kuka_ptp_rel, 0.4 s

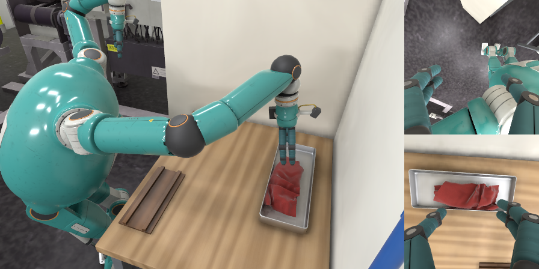R joints 124 75 -78 70 -88 99 -38, 621 -380 1040, 16 -13 -98, -49 -87 4, 90, tips 0 -54 146, 12 53 147, -12 53 147. L joints 103 128 -28 134 -30 112 -39, 197 327 1101, -10 -1 -99, -1 -100 1, 106, tips 0 62 145, 12 -61 146, -12 -61 146. Torso joints 386. Base. Camera 209 -950 1583, 21 77 -60, 97 -26 1

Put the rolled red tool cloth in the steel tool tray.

END
